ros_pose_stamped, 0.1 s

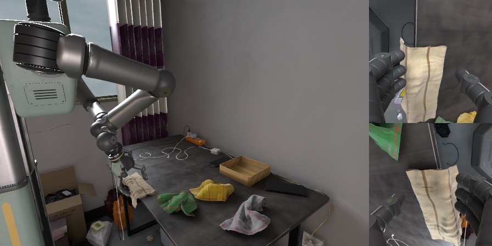R 300 -57 801, 41 5 -91, -91 6 -40, 72, tips 0 -46 145, 23 44 147, 0 43 147, -23 44 147. L 290 145 805, 42 4 -91, 90 11 42, 71, tips 0 46 145, 23 -44 147, 0 -44 147, -23 -44 146. Base. Camera 146 -873 1255, 43 87 -23, 89 -45 -4
right_pose: {position: {x: 0.3005, y: -0.0567, z: 0.8005}, orientation: {x: -0.675, y: 0.708, z: -0.126, w: 0.166}}
right_gripper: {position: 0.0719}
right_thumb: {thumb_x: 0.0000, thumb_y: -0.0461, thumb_z: 0.1450}
right_index: {index_x: 0.0230, index_y: 0.0436, index_z: 0.1466}
right_middle: {middle_x: 0.0000, middle_y: 0.0435, middle_z: 0.1467}
right_ring: {ring_x: -0.0230, ring_y: 0.0439, ring_z: 0.1469}
left_pose: {position: {x: 0.2899, y: 0.1449, z: 0.8052}, orientation: {x: 0.648, y: 0.731, z: 0.157, w: 0.145}}
left_gripper: {position: 0.0713}
left_thumb: {thumb_x: 0.0000, thumb_y: 0.0455, thumb_z: 0.1452}
left_index: {index_x: 0.0230, index_y: -0.0439, index_z: 0.1467}
left_middle: {middle_x: 0.0000, middle_y: -0.0435, middle_z: 0.1467}
left_ring: {ring_x: -0.0230, ring_y: -0.0439, ring_z: 0.1465}
base: {forward: 0.0000, left: 0.0000, turn_left: 0.000}

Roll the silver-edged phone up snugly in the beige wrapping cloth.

right_pose: {position: {x: 0.2965, y: -0.0592, z: 0.7990}, orientation: {x: -0.705, y: 0.672, z: -0.146, w: 0.174}}
right_gripper: {position: 0.0713}
right_thumb: {thumb_x: 0.0000, thumb_y: -0.0457, thumb_z: 0.1450}
right_index: {index_x: 0.0230, index_y: 0.0434, index_z: 0.1467}
right_middle: {middle_x: 0.0000, middle_y: 0.0432, middle_z: 0.1467}
right_ring: {ring_x: -0.0230, ring_y: 0.0443, ring_z: 0.1469}
left_pose: {position: {x: 0.2803, y: 0.1369, z: 0.8008}, orientation: {x: 0.650, y: 0.725, z: 0.168, w: 0.154}}
left_gripper: {position: 0.0723}
left_thumb: {thumb_x: 0.0000, thumb_y: 0.0460, thumb_z: 0.1452}
left_index: {index_x: 0.0230, index_y: -0.0442, index_z: 0.1467}
left_middle: {middle_x: 0.0000, middle_y: -0.0439, middle_z: 0.1467}
left_ring: {ring_x: -0.0230, ring_y: -0.0443, ring_z: 0.1465}
base: {forward: -0.0002, left: 0.0001, turn_left: 0.000}
